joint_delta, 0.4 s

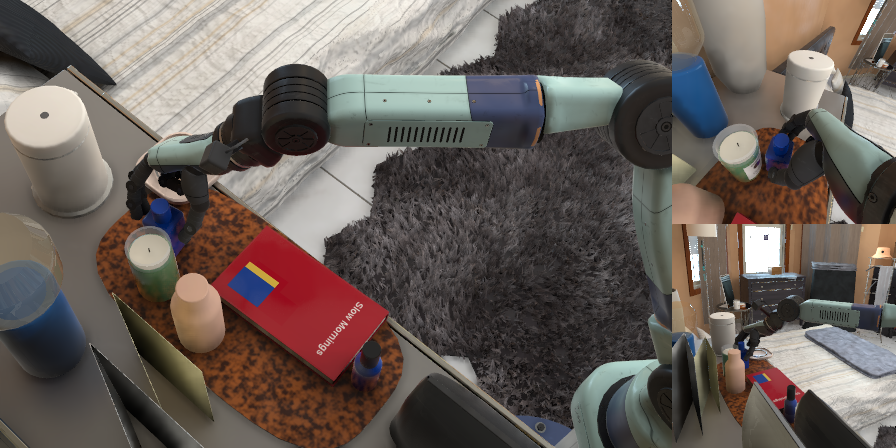R joints -121 -43 -118 68 -35 42 41, 695 -219 57, 29 41 -86, 81 -58 0, 49, tips 15 15 124, 24 79 125, 6 79 125, -10 40 66, -21 39 59. Camera 576 290 931, -9 -49 -87, -100 8 6

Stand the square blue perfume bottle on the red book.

R500499499501499498501491t500505500i500495500m500495500r500500500l500500500
